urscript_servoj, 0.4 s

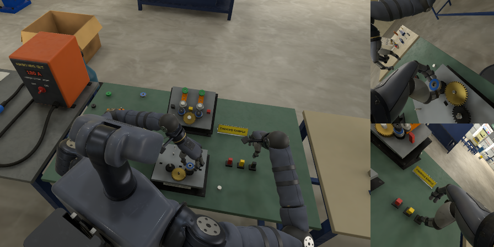R joints 53 48 -38 105 63 -80 10, 570 -225 133, 0 0 -100, 87 50 0, 48, tips 15 15 124, 24 78 126, 6 78 125, -10 40 65, -21 39 59. L joints 61 27 -63 126 71 -78 7, 362 -30 112, 0 0 -100, -14 99 0, 29, tips 16 -24 124, 24 -68 125, 7 -68 125, -10 -43 56, -22 -42 51. Torso joints 670. Base. Camera -102 -259 938, 58 33 -74, 53 -85 4
servoj([0.9301, 0.8341, -0.6647, 1.8334, 1.1082, -1.4015, 0.1823]) # right
rq_move(128) # right
set_thumb([0.015, 0.015, 0.124]) # right
set_index([0.024, 0.078, 0.126]) # right
set_middle([0.006, 0.078, 0.125]) # right
set_ring([-0.010, 0.040, 0.065]) # right
set_little([-0.021, 0.039, 0.059]) # right
servoj([1.0612, 0.4691, -1.0909, 2.1907, 1.2350, -1.3633, 0.1193]) # left
rq_move(178) # left
set_thumb([0.016, -0.024, 0.124]) # left
set_index([0.024, -0.068, 0.125]) # left
set_middle([0.007, -0.068, 0.125]) # left
set_ring([-0.010, -0.043, 0.056]) # left
set_little([-0.022, -0.042, 0.051]) # left
set_torso([0.670])
set_base([0.000, 0.000, 0.0000])

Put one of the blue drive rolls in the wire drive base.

rq_move(127) # right
set_index([0.023, 0.079, 0.125]) # right
servoj([1.0332, 0.4794, -1.1092, 2.1883, 1.2058, -1.3411, 0.1031]) # left
rq_move(217) # left
set_thumb([0.017, -0.043, 0.120]) # left
set_index([0.023, -0.058, 0.122]) # left
set_middle([0.005, -0.061, 0.122]) # left
set_base([0.000, 0.000, 0.0001])
